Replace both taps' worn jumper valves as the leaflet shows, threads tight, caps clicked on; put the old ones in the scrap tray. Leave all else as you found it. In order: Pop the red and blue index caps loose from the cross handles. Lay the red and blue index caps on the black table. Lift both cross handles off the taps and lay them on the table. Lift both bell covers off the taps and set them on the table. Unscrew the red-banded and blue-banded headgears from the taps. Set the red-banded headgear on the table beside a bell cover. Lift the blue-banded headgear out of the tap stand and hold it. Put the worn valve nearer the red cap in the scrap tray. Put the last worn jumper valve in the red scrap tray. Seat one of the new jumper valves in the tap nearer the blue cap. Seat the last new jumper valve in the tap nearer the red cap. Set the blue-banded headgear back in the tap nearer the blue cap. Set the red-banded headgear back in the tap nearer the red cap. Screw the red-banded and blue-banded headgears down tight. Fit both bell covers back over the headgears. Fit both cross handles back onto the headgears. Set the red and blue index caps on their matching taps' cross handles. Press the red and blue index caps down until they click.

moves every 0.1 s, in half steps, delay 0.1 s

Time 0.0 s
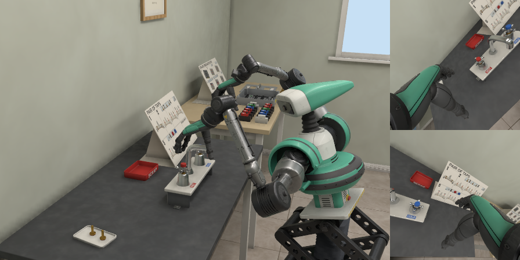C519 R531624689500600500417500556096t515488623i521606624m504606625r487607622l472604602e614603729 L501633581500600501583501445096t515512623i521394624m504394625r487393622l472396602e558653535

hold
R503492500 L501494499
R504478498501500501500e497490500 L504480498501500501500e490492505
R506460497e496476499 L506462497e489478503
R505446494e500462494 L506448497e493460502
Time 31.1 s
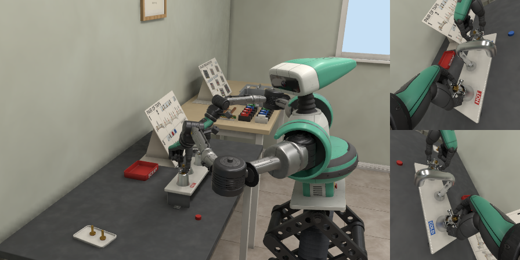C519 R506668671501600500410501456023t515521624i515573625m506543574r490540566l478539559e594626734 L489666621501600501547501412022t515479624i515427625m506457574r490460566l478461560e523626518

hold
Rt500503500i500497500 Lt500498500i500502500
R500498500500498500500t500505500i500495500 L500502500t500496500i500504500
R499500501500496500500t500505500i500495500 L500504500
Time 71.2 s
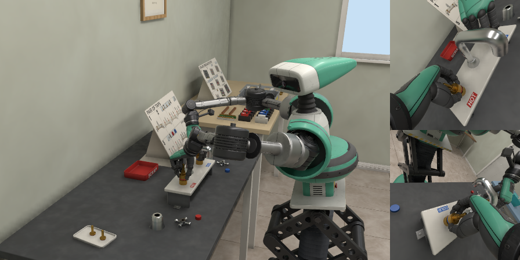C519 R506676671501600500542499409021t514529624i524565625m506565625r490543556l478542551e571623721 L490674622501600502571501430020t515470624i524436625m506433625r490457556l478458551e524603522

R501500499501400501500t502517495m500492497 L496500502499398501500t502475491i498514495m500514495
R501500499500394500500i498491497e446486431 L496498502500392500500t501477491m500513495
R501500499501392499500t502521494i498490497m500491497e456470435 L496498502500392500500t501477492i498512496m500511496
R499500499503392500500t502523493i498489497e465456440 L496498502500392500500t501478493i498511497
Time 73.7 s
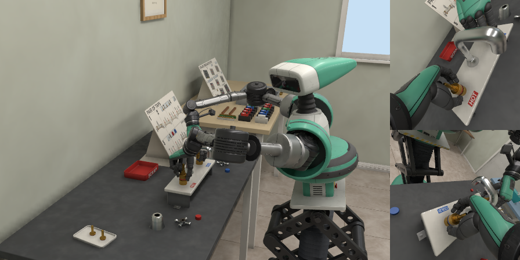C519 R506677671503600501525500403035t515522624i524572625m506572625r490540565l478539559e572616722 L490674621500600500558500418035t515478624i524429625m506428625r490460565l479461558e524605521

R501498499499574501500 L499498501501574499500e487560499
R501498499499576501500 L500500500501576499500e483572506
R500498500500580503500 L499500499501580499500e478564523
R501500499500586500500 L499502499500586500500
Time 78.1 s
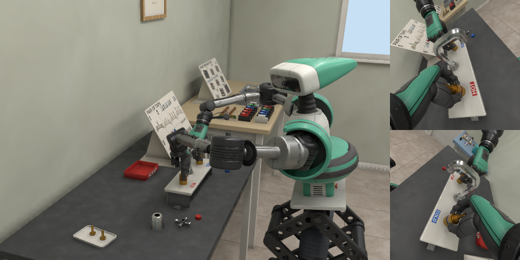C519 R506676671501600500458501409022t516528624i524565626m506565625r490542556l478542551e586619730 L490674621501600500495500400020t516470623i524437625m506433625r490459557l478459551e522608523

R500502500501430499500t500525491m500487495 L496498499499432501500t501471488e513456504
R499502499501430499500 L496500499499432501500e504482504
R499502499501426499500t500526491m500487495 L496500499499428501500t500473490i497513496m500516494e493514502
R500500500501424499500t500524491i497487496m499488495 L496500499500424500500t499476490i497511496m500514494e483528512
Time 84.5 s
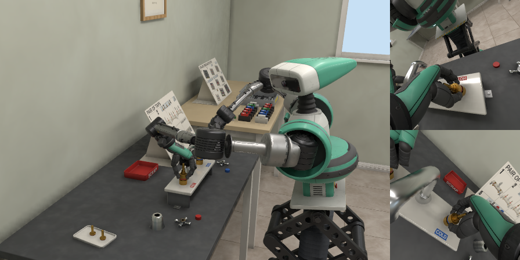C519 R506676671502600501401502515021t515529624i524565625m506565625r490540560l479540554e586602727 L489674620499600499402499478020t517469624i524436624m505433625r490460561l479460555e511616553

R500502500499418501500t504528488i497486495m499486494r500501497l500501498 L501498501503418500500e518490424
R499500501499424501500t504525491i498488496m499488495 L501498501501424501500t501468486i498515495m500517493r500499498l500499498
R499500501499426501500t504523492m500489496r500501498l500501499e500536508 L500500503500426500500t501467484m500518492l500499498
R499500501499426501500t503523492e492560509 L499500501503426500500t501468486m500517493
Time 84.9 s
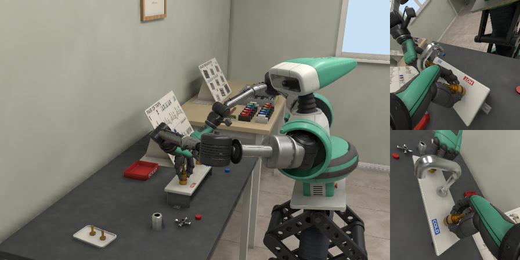C519 R506676671502600501412502453021t515529624i524565625m506565625r490541557l478541552e593606731 L489674620500600500435500424020t517470624i523436624m505433625r490460558l478459553e515614536

R499502501500422500500i498489496r500502499e479568502 L499498501501424501500t500470487i498513496m500516493r499499499
R499502501500416500500t502524491 L499500501500418500500
R499502501499412499500 L497500500500414500500t500472488i498512496m500515493r500499499l500500499e530458465
R499500499499418499500t502527490i498485496m499487495 L497498500501420501500t500473489m500515494r500498499
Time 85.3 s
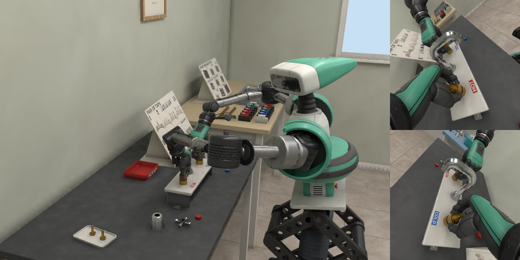C519 R506676671502600501445501416021t516529624i524565625m506565625r490543556l478542551e588618732 L490674621500600500479500402020t516470624i524436625m505433625r490459557l478458551e521609525

R499500499500428500500t503530488i498483495m499485494 L497498500501428501500t500474490i498511496
R499500499500434500500t503531487i498483494 L497498500500434500500t500475490m500515494
R499500499500432500500t503530488i497484494 L497500500499434499500e502484507
R499500499503428500500t502528489i497485495m501487495 L497500500499428499500e492516503
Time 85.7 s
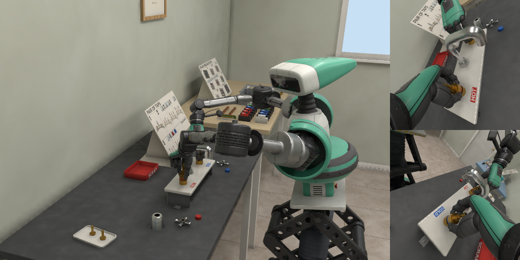C519 R506676671502600500500500400021t516529624i524565625m505565625r490543556l478542551e577622726 L490674621501600501536501407020t516470624i523436625m506433625r490457556l478458551e525599523

R500500497503426500500t502526490i498487495m501489495 L496500499500424500500t501472489i498512496m500516493e483534506
R500500497503416500500t502525491i498487496e441488443 L494500500500414503500t501471488i498513496m500517493
R500500497501402501500t502524491i498488496 L494500500499402501500
R501500499501394501500m499490496e439488430 L494498500499394501500
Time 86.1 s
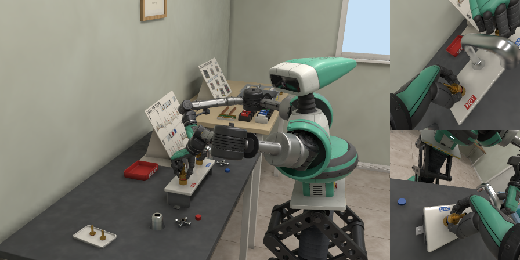C519 R506676671501600500559499419021t515528624i524565625m506565625r490543556l478542551e565622716 L490674622501600501584500446020t515470624i523436624m506433625r490457556l478458551e522603526

R500500497503392500500e451476433 L494498500500392500500
R500500497503392500500t502526491m500489496e462458438 L494498500500392500500t501472488i498511496m499516493
R500500497503394500500t502528489i498486495m500488495e475456450 L496498499497392500500
R501500499503424500500 L499498499497422500500t503472489i499509497m499515494e490496575
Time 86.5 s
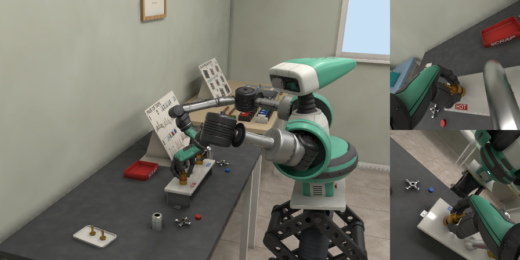C519 R506675671501600499599499486021t516528624i523565625m506564625r490543556l478542551e555617702 L489674623500600503598499521020t514470624i523437624m507433625r490457556l478458551e515600545

R500500500503466500500 L500498497497466500500
hold
R501500499504498501500t501529489i498485495
hold
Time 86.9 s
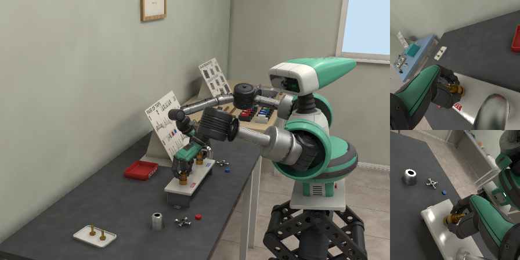C519 R506675671502600499598499520021t516529624i523565625m506565625r490543556l478542551e554614698 L489674623499600502584500554020t513470623i524437624m506433625r490457556l478458551e514600554

Rt501526491i498487496 Lt504475491i498508497m499514494
R500500500500502500500t500512496i499494498m500495498 L500498497500502500500t501488497i499504499m500507498
R500500500500504500500t501500500i500501500m500501500 L501498496500506500500t499500500i501500500m501500500
R500500500500510500500t501499500i500501500 L503498497499512499500t499501500i500499500m500499500
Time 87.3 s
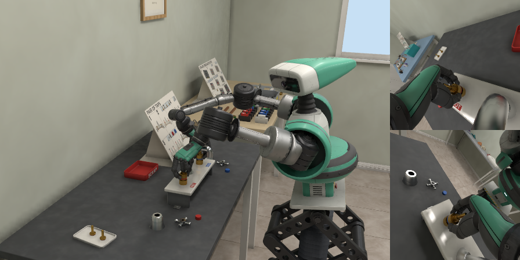C519 R506675671501600501598499520021t515529624i524565625m506565625r490543556l478542551e553614698 L489674622499600501584500554020t514471624i524437624m506433625r490457556l478458551e514600554

R500500500500518500500t501499500i500502500m500501500 L503500497499518499500t499501500i500498500m500498500
R501500501501548501500t500498500i500502500m500501500 L501500499501546499500t499501500i500498500m500498500
R501500501501582501500t500496500i500504500m500503500e517508529 L501500496501582499500t499503499i500497500m500496500e518496424
R501498499500602500500t500495500i500504500m500504500r500498504l501498502 L501500496500602500500t500505500i500496501r500502504l500501504
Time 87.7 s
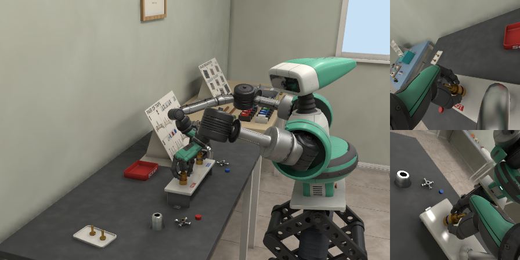C519 R506676671501600501600499501026t516526624i524568625m506567625r490543556l478542551e554615700 L489674622500600502593500537026t514474624i524434625m506431625r490457556l478458551e515600549

R501498499500608500500t500497500i500502500l501497503e539504558 L503500497500608500500t501504500i499496501m500499500r500501503l500501503
R501500501500606500500r500498507l500498505 L503500497500608500500r500502506l501502505
R500498503499604501500m501501500r500500504e562496571 L503500497500606500500t501500500i500498500r500501504l501501502e532520418
R501498501497598500500r500500504l500500502 L503500497500598500500r500500504l500500502
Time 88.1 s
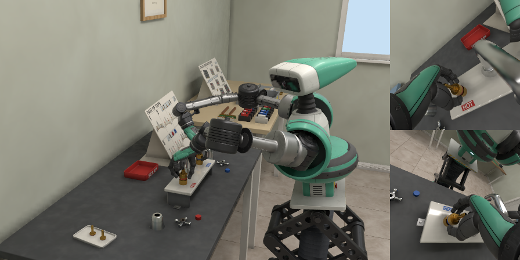C519 R506676671502600502572500431034t515522624i524571625m506571625r490541561l479539554e562616711 L489674621501600501592500462034t514478624i524430626m506428625r490459560l478460554e520602529

R501498501497586500500l501500502e564490557 L501498499503588500500i500499500r500500502l500500502
R501498501499580501500r500500502 L500498500503580500500r500500502
R500498500500576503500r500500502l500500502 L499498499503576500500r500500502e499536486
R500498500499574501500 L499498501503574500500r500500502l500500502e490556496
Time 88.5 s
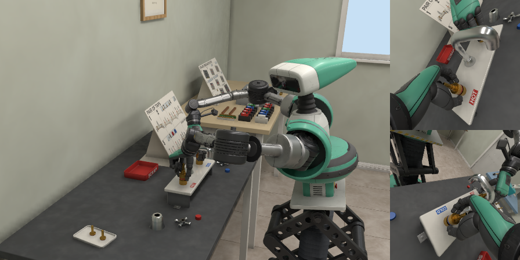C519 R506676671502600501514501401035t515522624i524571625m507571625r490541565l479539558e575615723 L490674621500600500549500413034t515478624i524429626m507428625r490459564l478460557e524606521

R501498499499576501500r500499501l500500502 L499500501501576499500e483568506
R503500500500580500500 L500500500501580499500r500501501l501500501e478570521
R501500501501586501500 L500500500501586499500l501500501
R500498500500582503500e535450503 L497500500501584499500
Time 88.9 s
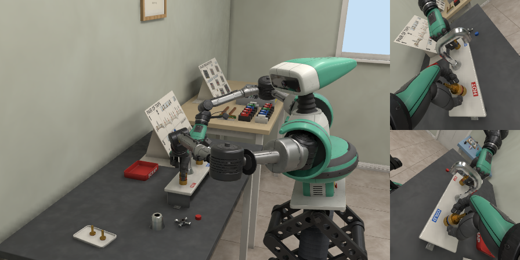C519 R506676671503600501457502410035t515522624i524571625m507571625r490540566l479539560e586610730 L489674621500600500493500400034t515478624i524429626m507428625r490459566l478460559e521619522

R500496497499574501500 L499498501500574500500
R503498497500566500500 L499500501500568500500
R503500497500566500500e504474493 L499500501500566500500
R501500499500570500500e499506501 L499500501500568500500
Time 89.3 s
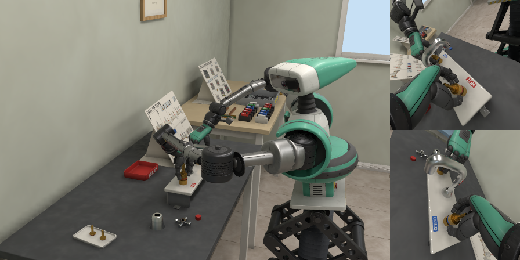C519 R506676671502600500419502442035t515522624i524571625m507571625r490540566l479539560e592599729 L489674621500600500445500416034t515478624i524429626m507428625r490460566l479460560e515623533

R499500501500574500500e487530505 L499498501499572501500e481498570
R499498501500580500500e472530498 L499500501499580501500e485488576
R497496500501592501500 L497498503499592501500
R499498499503604500500 L497500500499602501500e492490594
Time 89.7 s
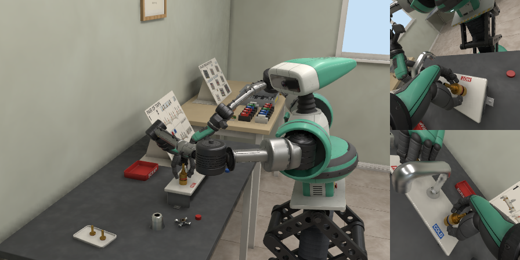C519 R506676671502600499400502499035t515522624i524571625m507571625r490540566l479539560e590603729 L489674621500600501407500463034t515478624i524429626m507428625r490460566l479460560e511623548

R499498499501608499500 L497500500499606501500e499476586
R501498499501608499500 L497500500497608503500e505454580
R501500499501608499500 L499498501497608503500e509456560
R501498499501592499500e435490435 L497496500497590503500e509466538
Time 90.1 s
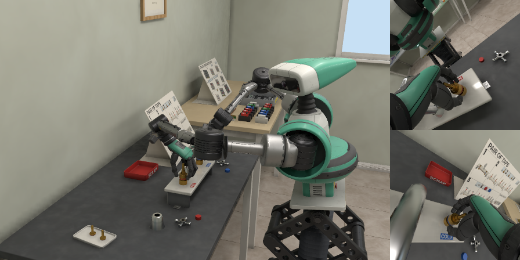C519 R506676671500600499428501570035t515522624i524571625m507571625r490540566l479539560e574600719 L488674621500600501408500540034t515478624i524429626m507428625r490460566l479460560e510618566

R503500497503550497500 L499500499499548501500
R501498499503516497500 L500500497499514501500
L500498500499502501500
hold
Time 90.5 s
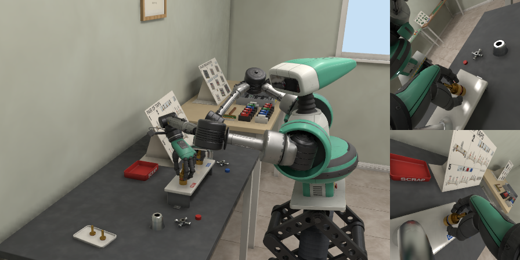C519 R506675671500600500463500593035t515522624i524571625m507571625r490540566l479539560e566599710 L488674621500600501432499573034t515478624i524429626m507428625r490460566l479460560e511614571

R501500501500498500500t500503500i500497500m500496500 L500500500t500496500i500505500m500505500
R501500501500496500500i500496500 L500500497500496500500i500506500
R501500501500496500500t500503500i500496500m500496500 L500500497500494500500i500506500m500502500
R500500500500494500500t499503500i500496500m500496500 L500500500501494501500t500497501i500504500m500499500
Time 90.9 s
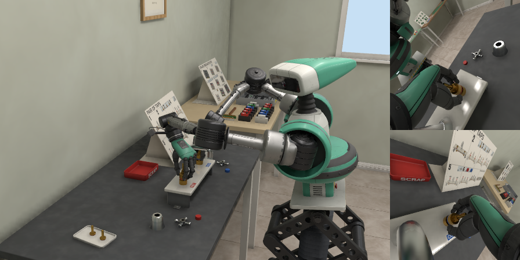C519 R506675671501600500463500593031t516523624i524569625m507569625r490540566l479539560e566599710 L488674621500600500432500573030t515476624i524431626m507430626r490460566l479460560e511614571

R500500500500494500500i500501500m500496500 L500500500501492501500t500497501i500501500
R501500499500494500500t500503500m499500500 L500498500500488500500t500496500
R501500499500492500500t500504499i499497499m500498499l500500499 L500498500500472500500t501492497i499507498m500506498r500500499l500500499
R500500500500488500500t502522493i498487497m499489495r500500498l500500498 L500498500500434500500t502483494i498512496m499511496r500500497l500500497e498508476
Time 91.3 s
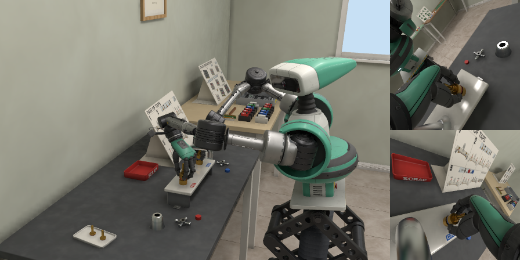C519 R506675671501600501459500591026t515526624i524568625m507566625r490540566l479539560e567599711 L488674621499600501428499569026t515473625i524434626m507430626r490460566l479460560e511614570

R500498500500472500500t504535485i497479493m499481491r500500497l501500497 L501498499500406500500
R500496500500436500500t505539482i497479493m499480491r500500497e544496541 L503496500500394500500t503479493i498514496m499513496r500500497l501500497e496504436
R500496500500406500500t504537483r500500497l501501497 L503496500503392500500t504472489i497517494m500516494r500500497
R501496501497394500500t503534486i498482494m500483493r500500497e579510565 L504496501503392500500t505467486i497520493m500518493r500500497l501499498e505496406
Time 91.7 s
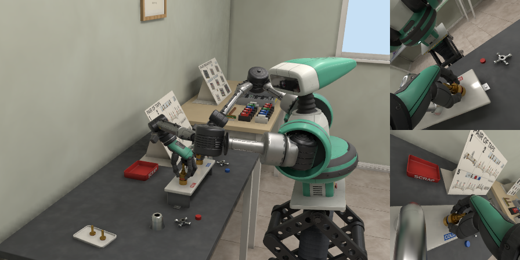C519 R506675671501600501436500577021t516529623i523565625m505564624r490540563l479539557e571598716 L488674621499600499401499514021t515470624i524435625m506432625r490460563l479460557e510616562

R500498500497394500500t503535484i498481493m500482492r500500497l500500498 L501496501503392500500t505465483i497521492m499518492r500500497l500500498
R500498500499396501500m500483492r500500497l500500498e571520547 L501496501503394500500t504465484r500500497l500500498e520488402
R500498500499402501500t502531487i498483494m501485493l500500498 L501496501503400500500t503472488i496516494m500514494l500500498
R500498500500412500500t501527489i499485495m501487494r500501497l500501498 L501496501503412500500t502477491i496514495m501511496r500499497l500499498
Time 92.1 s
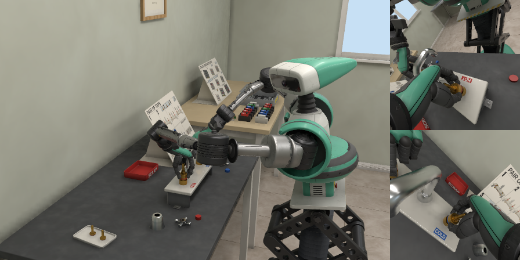C519 R506676671502600501400502509020t516529624i523565625m504564625r491540560l479540554e588602728 L489674621500600499421499438020t515470624i526437625m505433625r490460560l479460554e513615541

R500498500499422501500t500525491i499486496m501488495l500501498 L501496501501422501500t501484495i497510497m501507498l500499498e527484438
R500498500499426501500t500523492i498488496m500488495r499501498 L500496500501426501500t501485495
R500498500499426501500t501522493i498489497m500489496r499501499l500501499e498550511 L500496500501424501500t501487496i498509497m500506498r499499499l500499499e529472456
R500498500500424500500t500520493i498490497m500490496e485572508 L500496500503424500500t501485495
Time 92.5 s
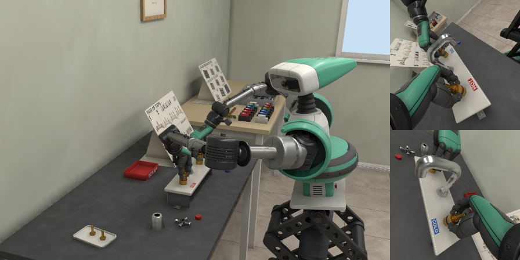C519 R506676671502600501413502451021t515529624i524565625m506564625r490541557l479541552e593606731 L489673621500600500471500404021t515471624i525436625m507433625r490460557l478459551e519612527

R500498503500426500500r500502499l500501499 L500496500501426499500t502482495i497511497m499508497r500498499e525448482
R500498500500430500500t500519494 L499496499500430500500t502476491i497514495m499512495
R500498500500432500500t500521493i498489497 L499496499500434500500t503472489i496516494m499513494
R500498500500432500500t501523492i498487496m500488495 L500498500500434500500t502474490e507472507
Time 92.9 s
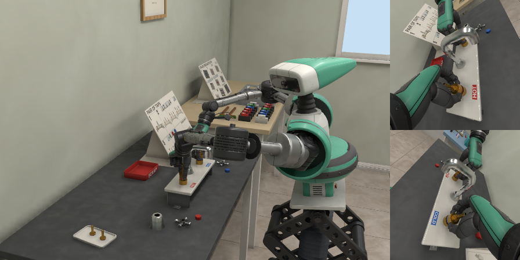C519 R506675671502600501451501413021t515528624i524565625m506564625r490542556l478542551e588617732 L490673621500600501526500403021t515470624i525436626m506433625r490458556l478458551e524602522

R500498500500430500500t501524492 L500498500500430500500m500513495e499500501
R500498500500428500500t501524491 L497496500500426500500e486528506
R501498499500422500500 L497496500499420501500e477532519
R501498499500408500500 L497496500499408501500t503476491i498515495m500511496r499499500
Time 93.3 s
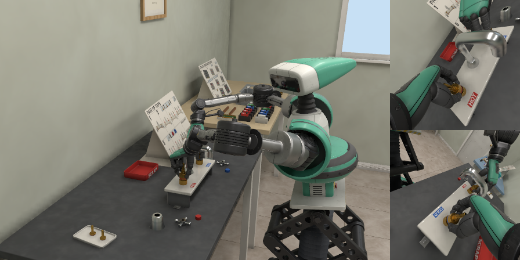C519 R506675671501600500502500400021t515529624i524565625m506565625r490543556l478542551e578621726 L490673622501600501570500428021t515470624i523436625m505433625r490458556l478458551e524601523

R500498497501398499500 L496496502500396500500t502477492
R500498497501394499500e425492425 L497496503500392500500t502478492i498514495m500510496
R501498499501392501500 L497498503500392500500t501478492
R501498499501392501500e449484434 L500500503500392500500t502479493i498513496m501509497e477492604
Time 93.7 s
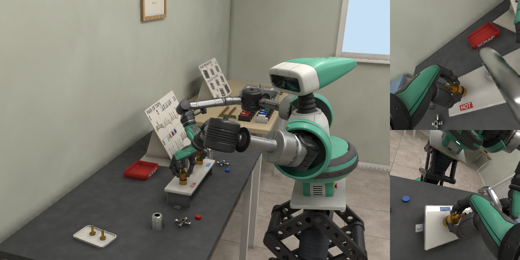C519 R506675671502600500568499427021t515529624i524565625m506564625r490543556l478542551e563621713 L489673622500600502600500494021t515471624i524436625m505433625r490457556l478458551e517601537

R501498499503394500500t501523492e459466435 L501498501497410500500t502479493e492486591
R501496499503394500500e471452443 L504494501497450500500
R501494499501410501500 L503492500t502481494i497512496
R501496499503450500500e494482483 Lt502483495i497511497m500508497
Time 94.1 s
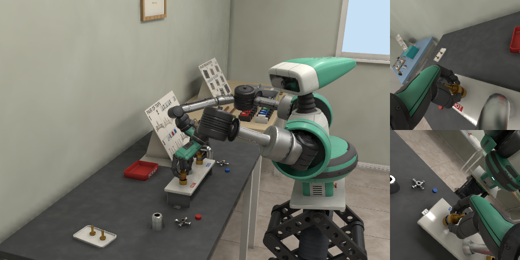C519 R506675671501600500600499498021t515529624i524565625m506565625r490543556l478542551e554615700 L489672622499600502585500553021t514471624i525437625m506433625r490457556l478458551e514599554

R499494501 L501496501t502489497i498508498m500505498
R500494503501498501500
R500494503 L501496501
R500496500t502522492i498488496m500489495 Lt502486496i498509497m500506498
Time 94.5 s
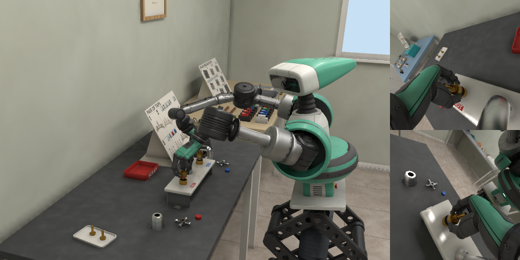C519 R506674671501600501598499520021t515529624i524565625m506565625r490543556l478542551e554613698 L489672622499600502584500554022t514471624i524436626m506433625r490457556l478458551e514599554

Lt503481494i498511496m500508497
R501498499 Lt503477492i497513495m500510496
Rt502524492m499488495 Lt503474491i497514495m500512496
R501490501500502500500t502521493m499489496e500488497 L500492500t503477492i497513495m500510496
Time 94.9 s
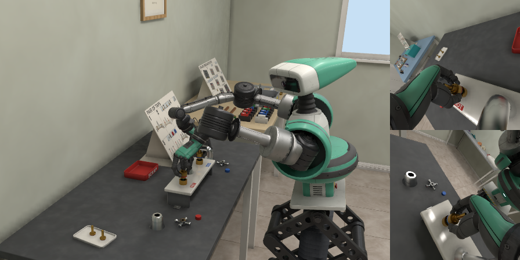C519 R506673671501600501598499520021t515528624i524565625m507565625r490543556l478542551e554613698 L489672622499600502584500554021t514471624i524437625m506433625r490457556l478458551e515599554

R500468500500510500500t502519494i498490497m499490496e504472496 L500476500t503480494i498512496m500509497
R501450501500530500500t502518495m500491497e506468500 L500458497500510500500t503482494i498511496m500508497
R505450510500566500500t501517495i498491497e518478522 L498450490500532500500t503483495i498510497
R507462522500596500500t501516495m500492497e530490547 L492454479499554499500m500507497
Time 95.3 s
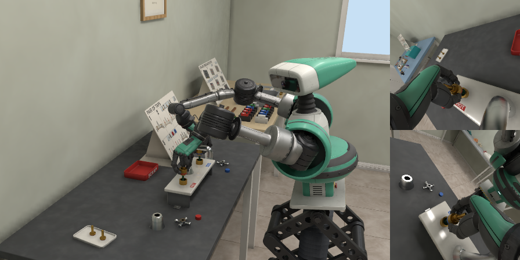C519 R506668671501600501600499510022t515528624i524565625m506564625r490543556l478542551e554608698 L489667622499600501586500551021t514471624i524437625m507433625r490457556l478458551e515597552

R507482534499608501500i498492497e542496566 L483474465499570499500t503484495
R509500544499610501500t501516496i498492498e560498580 L475498450500578500500
R510518551497610500500t501515496m500493497e573508586 L472524436500578500500i499510497m500506498
R512534555499608499500e585512584 L469542430500572500500
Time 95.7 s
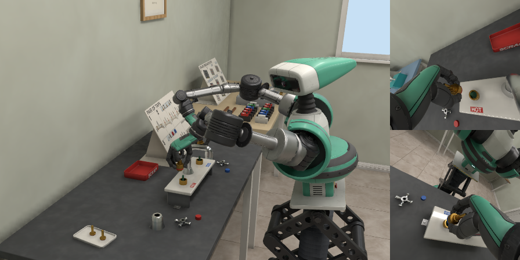C519 R507663676500600501585500447022t515528624i524565625m506564625r490543556l478542551e564606711 L486661617500600501599500512021t514471624i524437625m506433625r490457556l478458551e521597532

R514546562500608500500e595514580 L469552433500568500500
R514556565499610501500e603532577 L472560436501564499500t503485496i498509497
R514558565499610501500 L475564442501564499500
R512564560500610500500 L478572450503566500500
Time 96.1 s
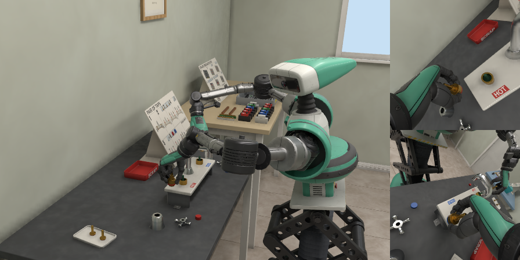C519 R509673690501600501510501400022t515528624i524565625m507565625r490543556l478542551e583610728 L479672601500600500589500454021t515471624i525437625m506433625r490457556l478458551e531609511

R511566553501610501500 L481576458503566500500
R510566542500604503500 L485574467501558501500
R508562529500592503500 L489558482501542501500
R505556518499578501500 L495542493501530501500
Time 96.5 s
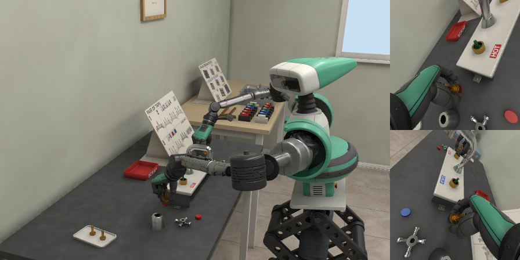C519 R512686701503600501442502418022t515528624i524565625m507565625r490543556l478542551e603615736 L475686593501600501562500422022t515471624i524437625m506433625r490457556l478458551e535617505

R502546510499550501500 L500532497501518501500
R501534501500522503500e504512501 L501526499500506500500
R501520499501506501500e501514501 L501514499
Re501510501
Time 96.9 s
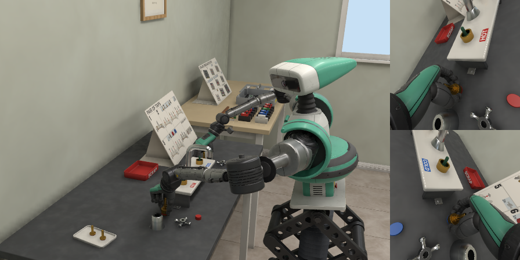C519 R512698704502600500411502455022t515528624i524565625m507565625r490543556l478542551e607617737 L474696591500600501546501411022t515471624i524437625m506433625r490457556l478458551e533619507

R501504501
hold
L500502500t501488497i498508498m500505499
Lt500495499i499503499m500502499
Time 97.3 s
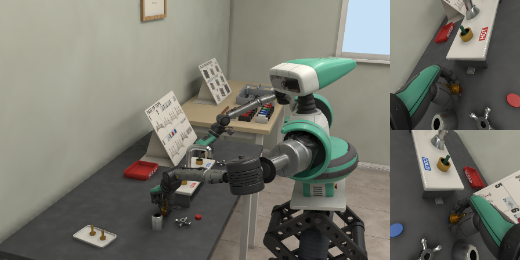C519 R512698704501600500411501455022t515528624i524565625m507564625r490543556l478542551e608618737 L474696591500600501546501411021t515471624i524437625m506433625r490457556l478458551e533620507

L500500500t500501500i500499500m500499500
Lt500501500i500499500m500499500
L500494500t500502500i500498500m500498500
L500476500t500502500i500498500m500498500
L499452501t500505500i500494500m500495500r500501501l500500501
L499432501t500510500i500489500m500491500r500502503l500502504
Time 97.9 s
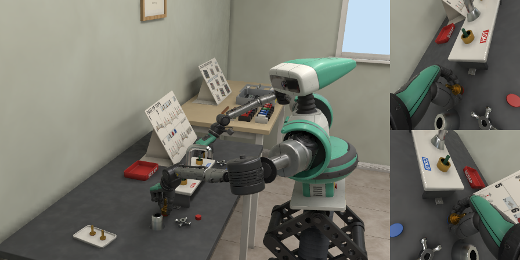C519 R512698704501600500411501455022t515528624i524565625m507564625r490543556l478542551e608618737 L474693591500600501546501411028t515474624i525433626m506430625r490457556l478458551e533620506

L499422501m500493500r501503505l500501503
L500432500i499494500r500501506l501502505
L501450501l500500503
L499472501r500501503l500500503
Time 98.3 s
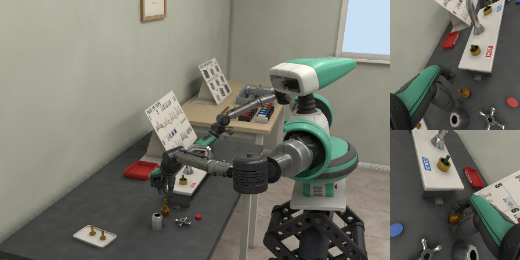C519 R512698704501600500411501455022t515528624i524565625m507564625r490543556l478542551e608618737 L474678591500600501546501411046t514484624i524423626m506422625r490460562l478460556e536618504

Rt502515496m499494498 Lr500500502
L500498500r500500502l501500502
Lr500500502
hold
